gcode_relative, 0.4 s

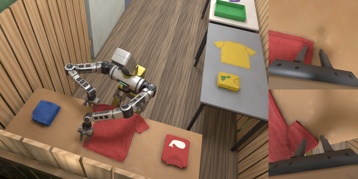R 322 -167 812, 0 0 -100, 19 -98 0, 48. L 609 -24 813, 49 10 -87, 20 -98 0, 43. Base. Camera 1054 569 2322, -57 -28 -78, -52 85 7

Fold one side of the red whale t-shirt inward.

T1 G91 G1 X-0.5 Y-0.1 Z-11.8 A0.0 B0.2 C0.0 S48.0
T2 G91 G1 X0.1 Y0.1 Z-11.0
